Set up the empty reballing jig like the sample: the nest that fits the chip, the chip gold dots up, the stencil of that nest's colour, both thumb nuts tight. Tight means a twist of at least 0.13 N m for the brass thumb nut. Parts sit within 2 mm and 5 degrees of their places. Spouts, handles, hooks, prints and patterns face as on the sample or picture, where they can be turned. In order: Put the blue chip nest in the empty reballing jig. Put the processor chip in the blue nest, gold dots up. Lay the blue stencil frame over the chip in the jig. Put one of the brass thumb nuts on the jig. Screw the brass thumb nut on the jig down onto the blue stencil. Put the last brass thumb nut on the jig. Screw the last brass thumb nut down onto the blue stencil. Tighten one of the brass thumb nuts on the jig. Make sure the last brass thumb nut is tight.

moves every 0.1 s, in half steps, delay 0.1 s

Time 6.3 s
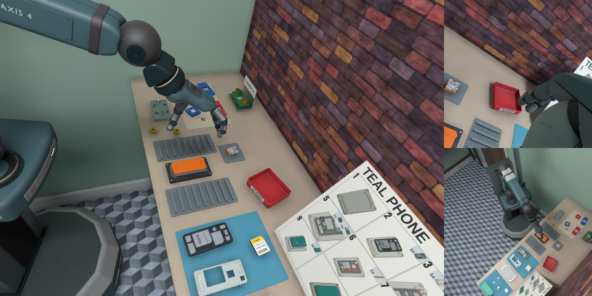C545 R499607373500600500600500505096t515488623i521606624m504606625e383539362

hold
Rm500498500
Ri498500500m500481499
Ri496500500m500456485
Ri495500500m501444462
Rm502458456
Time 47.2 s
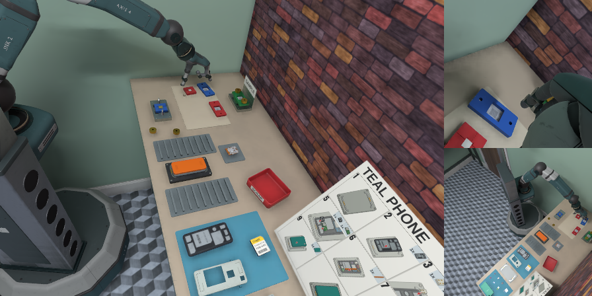C545 R497645481500600500589500546069t515489624i515603624m506543574e403554427

R507506504t500504501i500497501
R507508504t500508502i500493502m500500498
R509508505t500505500i500496500m500501500
R511510505m500500501
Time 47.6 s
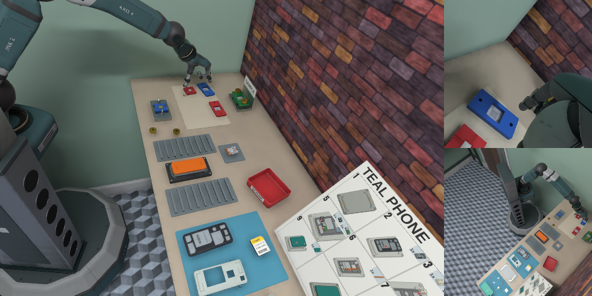C545 R499646482500600500589500546059t515496625i515597626m506544573e405555428

R511512505498498499500i500499499m500500501
R513512505t500506499i500497499
R515512505t500501499i500495500
R514514507t500503500i500494500
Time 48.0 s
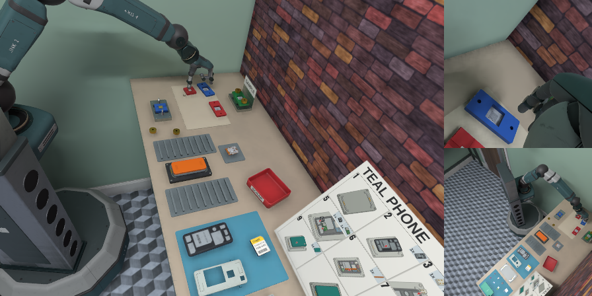C545 R502649483500600499588500547053t515501625i516593625m506544574e408558430

R514514507t500504498i500494496
R514514507i500494493
R513512505t500505496i500496492
R512510506499498497500t499505493i499496492
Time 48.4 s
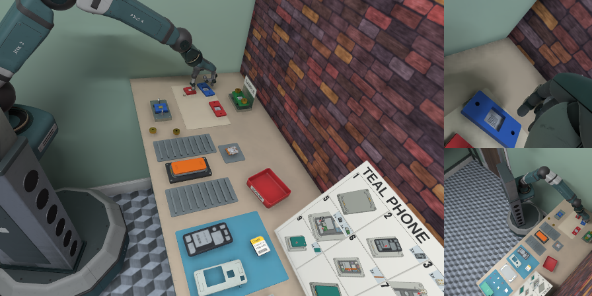C545 R505652484500600499588500547044t516505622i516585619m506544574e411561431

R511510505i499496493
R511510505t500505491i500495493
R512510504t500505491i501496493
R510510503t501505492
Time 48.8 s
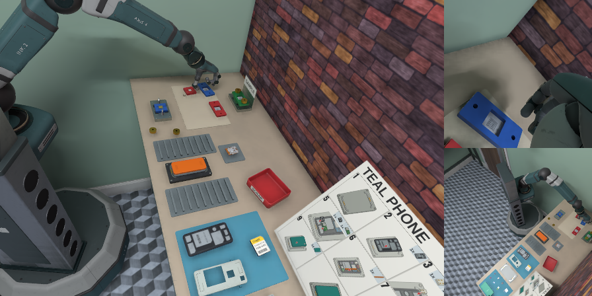C545 R507654485501600499588500548034t515512612i515579610m506544574e413563432

R507508504t500501500i500499500
R507506504t500503500i500497499m500500498
R507506504t500502498i500500499m500500499
R505506503t500501497i500501499m500500501
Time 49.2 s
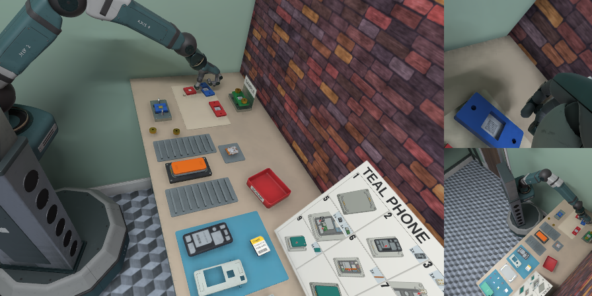C545 R509656486501600499588500548029t515515610i516576607m506544573e414565433

R505504503t501500497m500500501
R504502502t500500499
hold
hold
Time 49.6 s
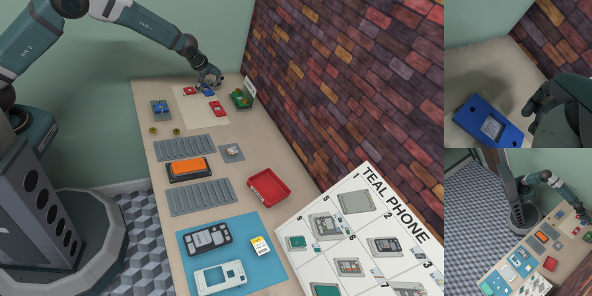C545 R510656486501600499588500548030t516516607i516578607m506544574e415565434

R500506500498496499500
R502514501496494498500
R502520501
R500522500498498499500
R500520500
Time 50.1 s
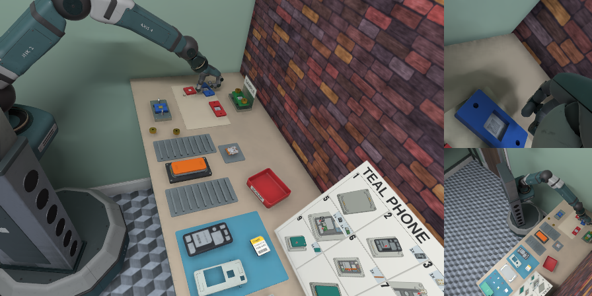C545 R510660486502600497587500550030t515516607i516578607m506544574e416567434

R500516500
R500510500
hold
hold
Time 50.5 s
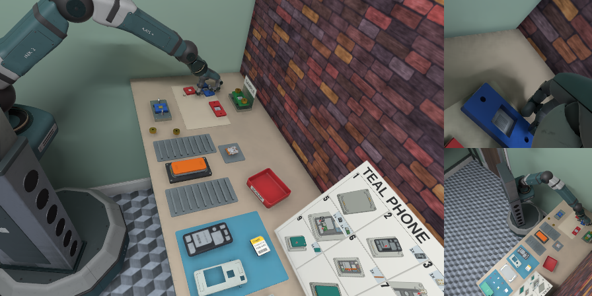C545 R510662486502600497586500551030t515516607i516578607m506544574e417568435

Rt501504499i501495500
hold
Rt501506499
Rt500499500i500495500
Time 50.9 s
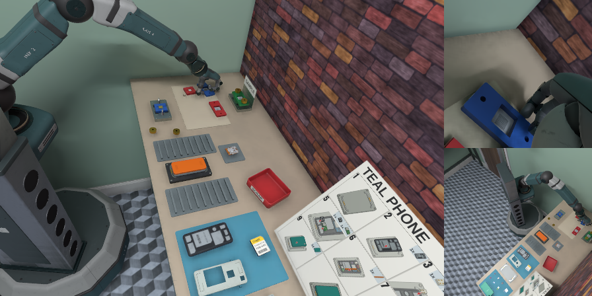C545 R510662486502600497586500550025t516519606i517575607m506544574e417568435

Rt500499500i500499500
Rt500501500i500497499m500500499
Rt500505499i500496499m500500497
Rt501507499i501495499
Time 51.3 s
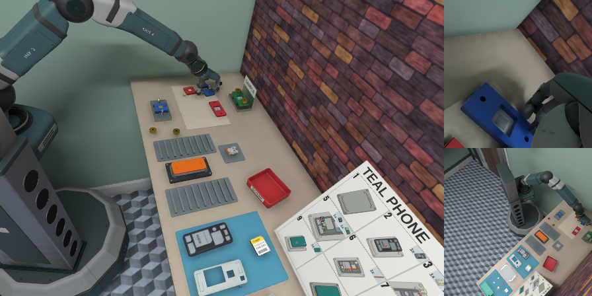C545 R510663486502600497586500550024t516519606i517573607m506544574e417568435

Ri501495499m500500497
Rt501506499i501494499m500500497
Rm500500497
Rt500507498i501493498m500500497
Rm500500497
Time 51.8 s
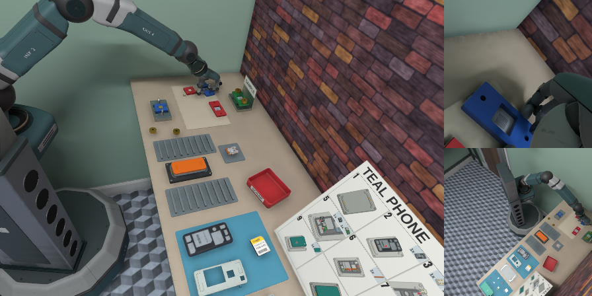C545 R510662486502600497586500550023t517521606i517573607m506544568e417568435

R500498500
R500494500m500500497
R500486500
R500476500m500500497
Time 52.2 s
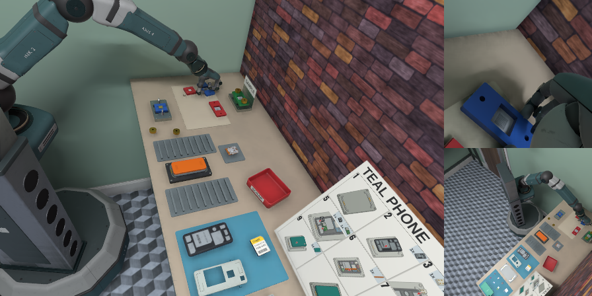C545 R510661486502600497586500551023t516521606i517573607m506544565e417567434

R498462499
R496446495
R480446481500502500500m500501499
R458460459500504500500
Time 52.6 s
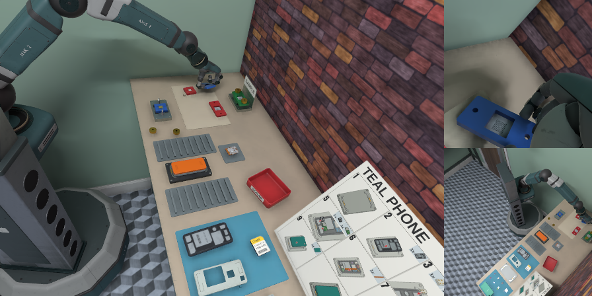C545 R508652485502600497587499550023t516521606i517573607m506544563e412562432

R439478440502506501500
R430492431502508501500
R427500427501508503500
R428504425501508503500
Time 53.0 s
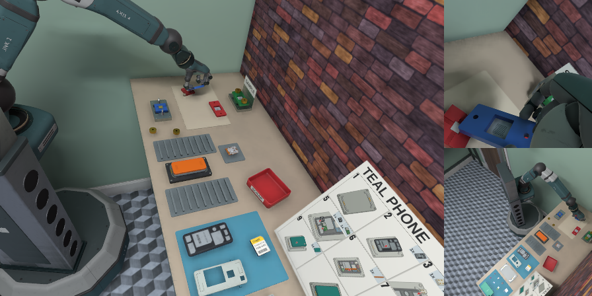C545 R494649471502600498589499545023t517521606i517573607m506545563e400551424

R427504427501510503500
R431502429501510503500
R437502434500510500500
R445502441500508500500
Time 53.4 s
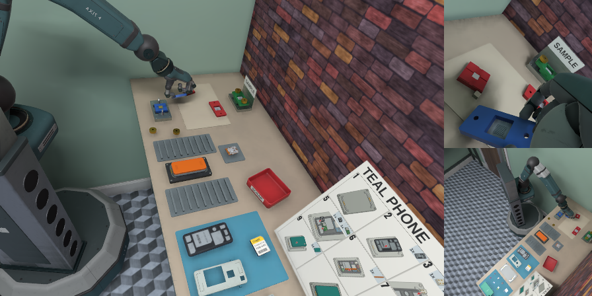C545 R480650456502600499592498539023t517521606i517573607m506545563e388544416

R452502449499508502500
R459502457499508502500
R464504466499506502500
R475502474499504502500t500504500i500496500
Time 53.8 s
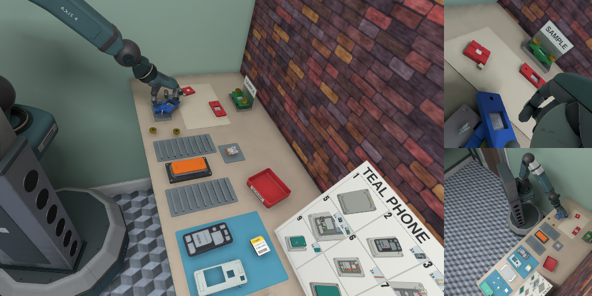C545 R470650446502600500594498534014t517527605i518567606m506545563e380541412

R486502484i500497500
R495500493t501499502i500498502m500499512
Rt501501501i500497502
Rt500503501i500497502
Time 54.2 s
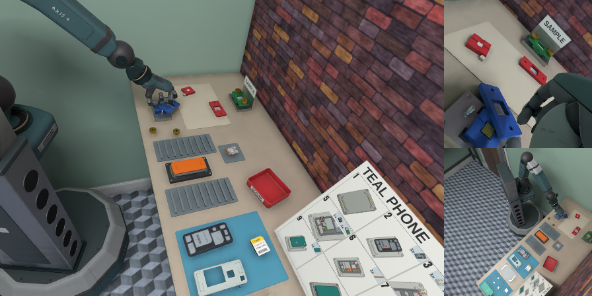C545 R468650444501600499594499533010t517528606i518564607m506543571e378541411

R500500500t500504500i500496500
Rt500504500i501495500
Rt500503500i500495500
Rt500503500i500495500
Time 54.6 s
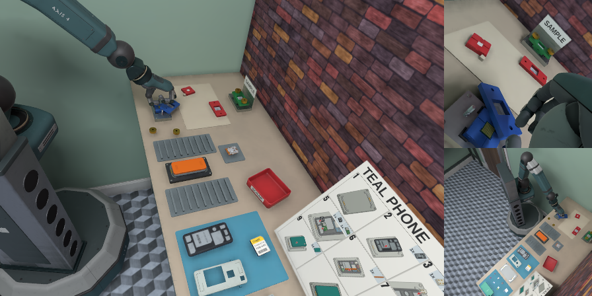C545 R468650444501600499594499533003t517533606i518559608m506544574e378541411

Rt500503500i500495500
Rt500503500i501495500
Rt500503500i501495500
Rt500500499i500498499
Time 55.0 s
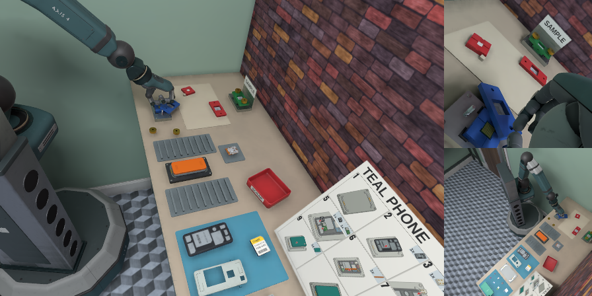C545 R468650444501600499594499533000t517536607i519554608m506544574e378541411

R502498501t500503500i500498500
R504488505t500503500i500499500
R507480508t500504500
R510474512500498500500t500505500
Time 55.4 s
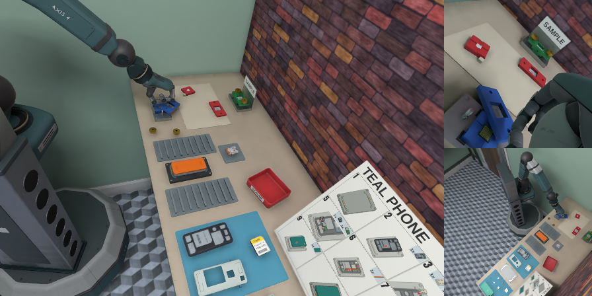C545 R469648445501600499594499533000t517539606i519552608m506544574e377541411

R512474511t500500499i500499499
R508484506t501502498i501496497m500500499
Rt501501499i501497498m500500497
hold
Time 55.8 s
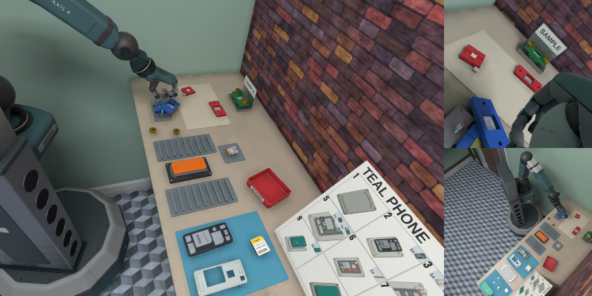C545 R471644447501600499594499534000t518540606i520551607m506544573e377541411

Ri500498499m500500497
Ri500498500m500500497
Rt500498504i498504506m500500498
Rt499483515i496523517m500500501
Rt499464518i496544517m500500502
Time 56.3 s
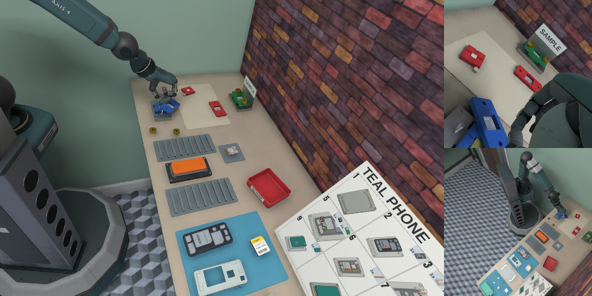C545 R471645447501600499594499534000t518536612i518557616m506544570e377541411

Rt496455512i496547508m500500502
Rt500465503i500531499m500500503
Rt499482499m500500503
Rt500492498i501505499
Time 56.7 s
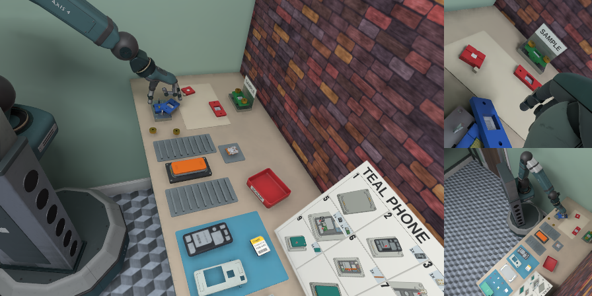C545 R471645447501600499594499534067t516491624i515603624m506544573e377541411

hold
Rt500501501i500498501
R500500500504504502500t500502501i500497501
R502502501507510504500t500505501
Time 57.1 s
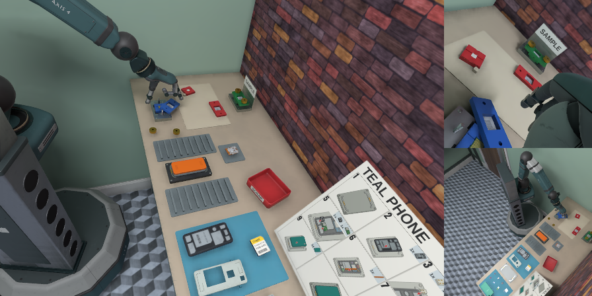C545 R471645447501600500595499533069t515489624i515603624m506544574e377541411

R505504503511518505500t500505501i500498500
R507504504516524508500t500509502i500495502m500500498
R510506503518528509500t500504500i500497500m500499500
R510506503518530509500t500504500m500500501
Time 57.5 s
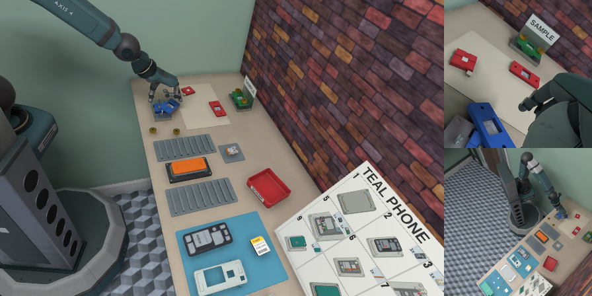C545 R472646448496599511599502517058t516497625i515597626m506544573e379541411

R510506503518530509500i500498499m500500501
R509506505518530509500t500499500i499500500
R507506504517530511500t500504501i500495501m500500499
R508506502517530511500t500503500i500495500m499500500
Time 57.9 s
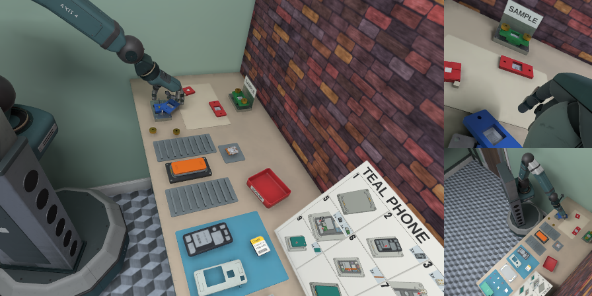C545 R474647449493597524600508498057t516498625i515596626m506544574e381542412

R508506502518530509500t499508499i500492499m499500500
R509506505518530509500t499500500i500501500m500500499
R507506504518530509500t500499500i500499500m501500500
R507506504516528508500t500506500i500495500
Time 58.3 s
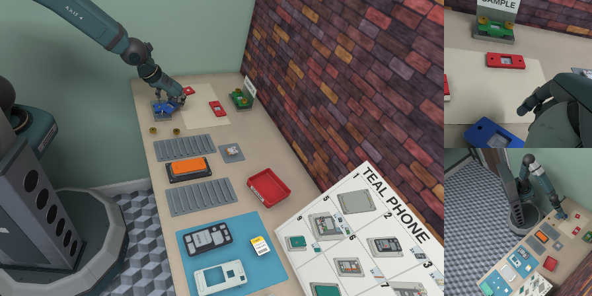C545 R476648451493592540595518475051t515502625i515592626m506544574e384542413

R505506503514524507500i500491499m500500501
R505504503510520507500t500509499i500490499
R504504502508516506500t500508500i500495500
R502504501507512504500t500503500i500496501
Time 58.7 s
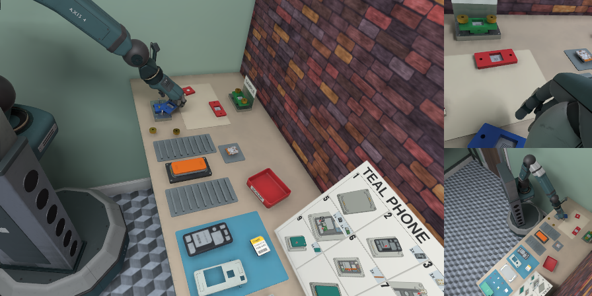C545 R477649452495587548589526462036t515511624i515581625m506544574e385543413

Rt500503500i500498500
Rt500499500i500497500
Rt500505499i500493499m500500498
Rt500500499i500499500m500500499
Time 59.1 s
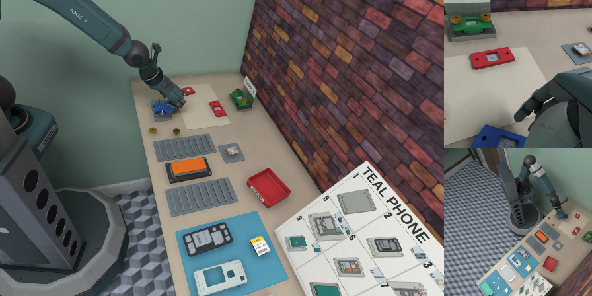C545 R477649452496587550588527460031t515514625i515577625m506544574e386543413

R500500500500500500500t500501500i500502500m500500501
R500506500m500500501
R497516501
R495520502
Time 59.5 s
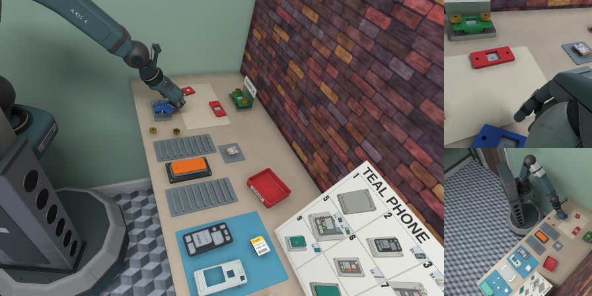C545 R477651452496587550588527460031t515515624i515579625m506544574e386543414

R495520502501500498500
R495520502
R496518503
R497510501
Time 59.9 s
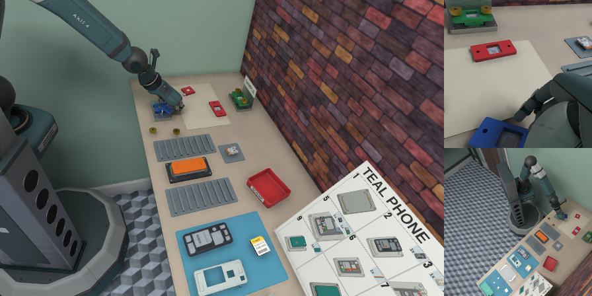C545 R476655452496586550588527460031t515515624i515579625m506544574e388544414

R498504499500502500500
R500500500
R500500500500500500500t500504500i500497500
Rt500506500i500495500
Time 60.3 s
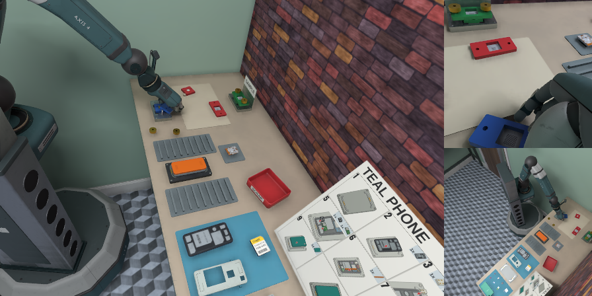C545 R475655452496586551588527460030t515515624i515578625m506544574e388544414

hold
Rt500505500i500495500
Rt500504500i500495500
Rt500501500i500498500
Rt500506499i501495499m500500498
Rt500511498i501490498m500500497
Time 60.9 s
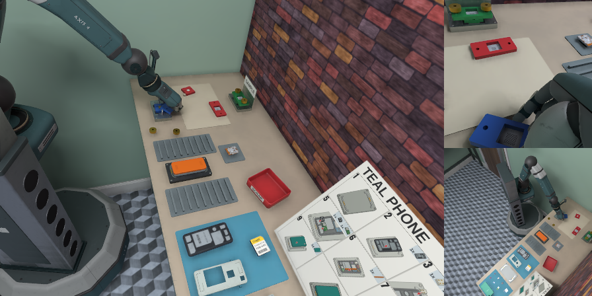C545 R475655452496586550588527460024t515519625i515574626m506543574e388544414

Rt500512498i501489498m500500497
Rt500509498i500491498m500500497
Rt500506499i500495499m500500497
Rm500500497
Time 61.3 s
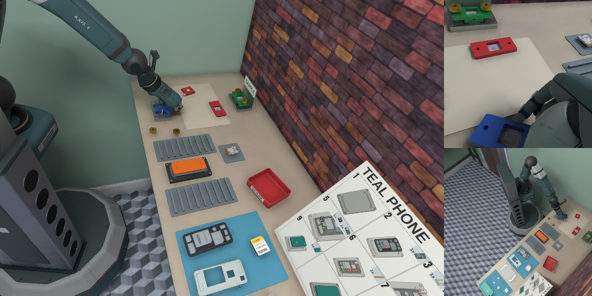C545 R475655452496586550588527460023t515520624i515573625m506544570e388544414

Rm500500497
Rm500500497
R504496502500498500500
R509492505498496499500
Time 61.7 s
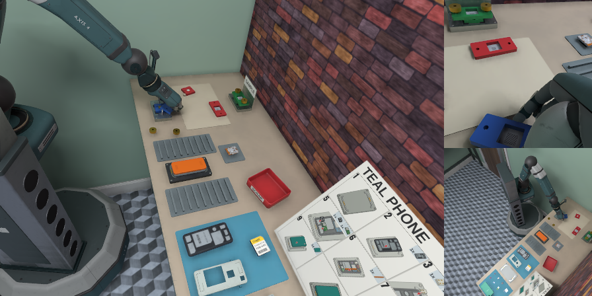C545 R475655452496586550588527460023t515520624i515573625m506544567e388544414

R512494504494490499500
R513496505491484500500
R514498507487480498500
R516500508487476498500t501507499i501493499m500501500
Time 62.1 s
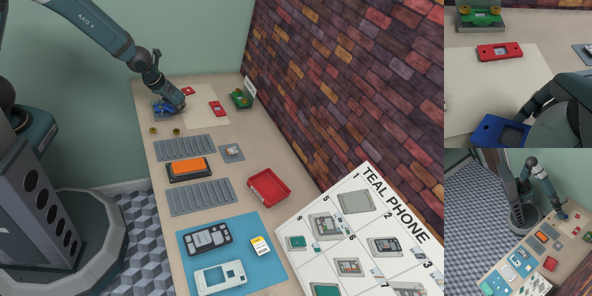C545 R478654453492589544592524468023t515520624i515573625m506544566e390545415

R516500508486474497500t501508499i501492499m500501499
R518498509486474497500t501510499i502491499m500501498
R516500508487474495500t501511498i502490498
R516500508487474491500t501512498i501488498m500500498
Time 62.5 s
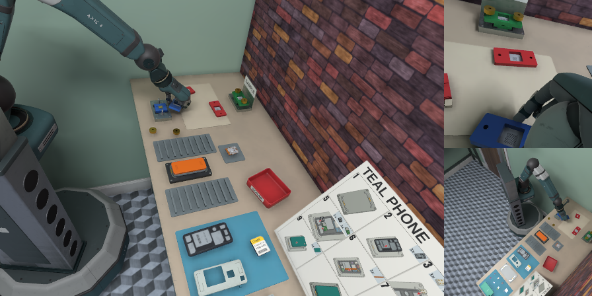C545 R482655455487594532597519484023t515521625i516573625m506545564e394547417

R516500508487474491500
R515502510487474491500i501488498
R515502510487472491500
R513502509488474489500
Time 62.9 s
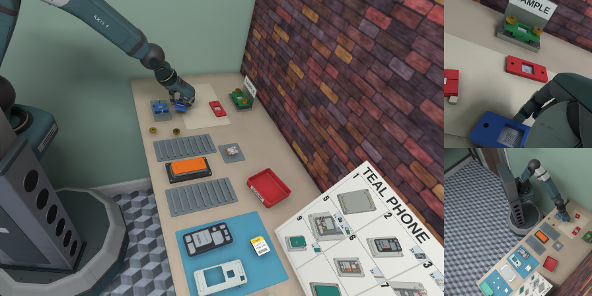C545 R485655456488597520599512503023t515521625i515573625m506545563e396548418

R512504508488474489500
R510504507487474491500
R510504507485474490500
R510504507486474488500t501509498i501492498
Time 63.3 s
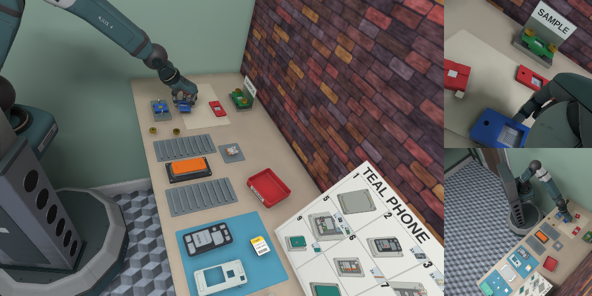C545 R488656457493599508597505522023t515521625i515573625m506545563e398549419

R510504507488474489500t501505499i500495499
R508504506487476491500m500500501
R504504505488478492500m500500502
R503502504490482493500
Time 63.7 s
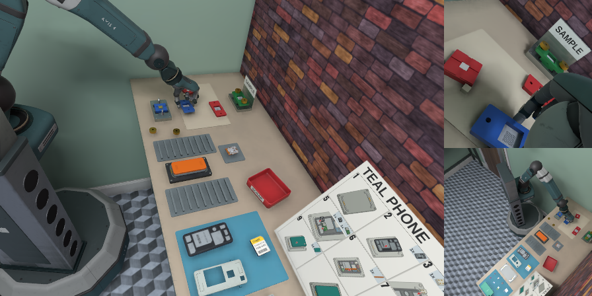C545 R490657458500600497592501538023t515520624i515573625m506545564e399550420

R501502503492486494500
R501502503494488495500
R502502501495492497500
hold
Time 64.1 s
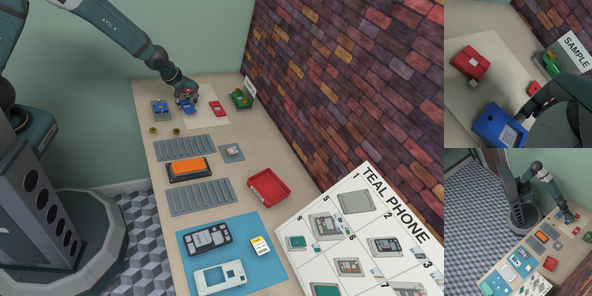C545 R490657458504600492588500547023t516520624i515573625m506545565e400550420

hold
hold
R498488499
R498476499
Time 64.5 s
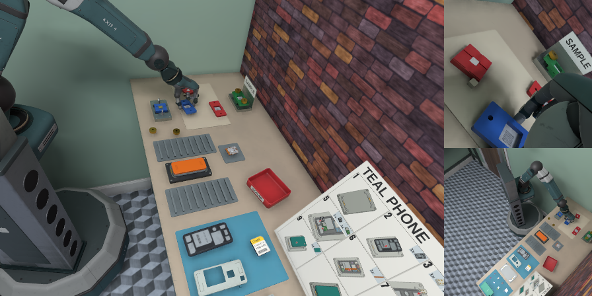C545 R490657458504600492588500547023t516520624i515573625m506545565e399550420

R490468497504504500500
R483470494506510501500
R477474488509514505500
R471478485508516506500
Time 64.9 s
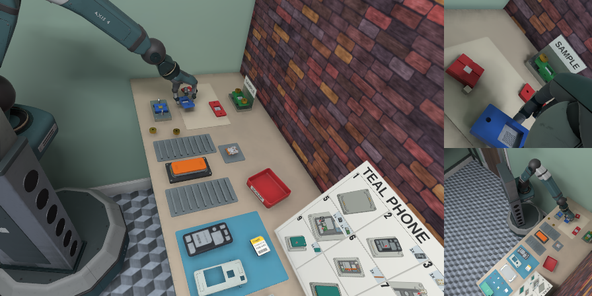C545 R487651457502600496591500541023t516520624i515573625m506545565e394547418

R473482486509514505500t499507499i501493499
R477486488507512504500t499509499i501492499
R488492494505508503500t499510498i501491499m500500499
Rt500511498i501490498m500500498
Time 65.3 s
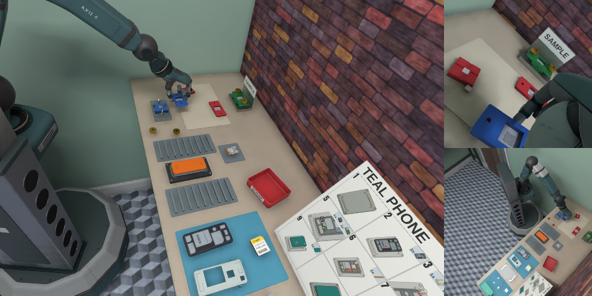C545 R482648455499600502594500533023t514521624i515573625m506545565e389544416

Rt501512498i501488498
Ri502487498
R498498499i502488498
R488498496
R477498493
